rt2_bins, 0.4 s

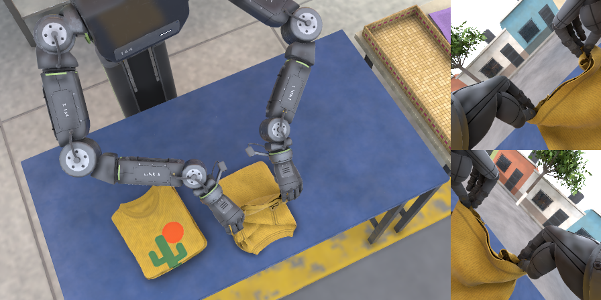R 625 -15 888, 35 9 -93, 91 22 36, 0, tips 10 27 102, 17 34 102, 4 35 103, -11 38 102, -24 39 92. L 626 134 889, 35 -9 -93, -90 23 -36, 0, tips 13 -27 103, 18 -37 104, 4 -33 103, -11 -38 102, -23 -40 92. Base. Camera 1015 -227 2268, -40 19 -90, 51 86 -4

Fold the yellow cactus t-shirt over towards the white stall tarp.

0 128 128 129 128 128 128 255 128 128 128 128 128 128 128 128 128 128 128 128 128 128 128 128 128 129 128 128 128 255 128 128 128 128 128 128 128 128 128 128 128 128 128 128 128 128 128 128
